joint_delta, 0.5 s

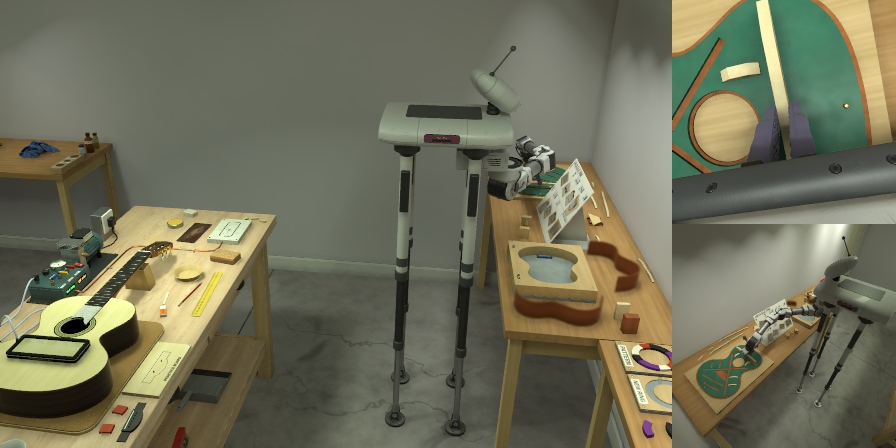R joints -51 93 -101 54 -107 90 105, 485 659 62, 45 0 -89, 1 -100 0, 12. Torso joints 685. Base. Camera -15 -2491 1256, -16 89 -43, 99 17 -1

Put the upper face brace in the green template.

R486492498477497495503488
